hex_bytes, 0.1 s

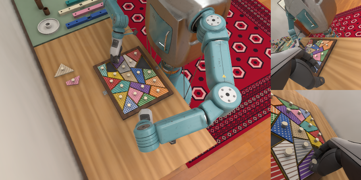R -114 955 723, 0 100 0, -39 0 -92, 7, tips 15 36 124, 21 60 125, 4 56 125. L 34 804 276, 0 100 0, 7 0 -100, 25, tips 15 -27 125, 21 -67 126, 4 -66 126. Base. Camera 986, -1 88 48, 100 1 0

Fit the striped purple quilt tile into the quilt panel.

800800800800800800E4A7FB7CB8078028348077FF824804800800800800800800BD5800800800800800800800800800800800800
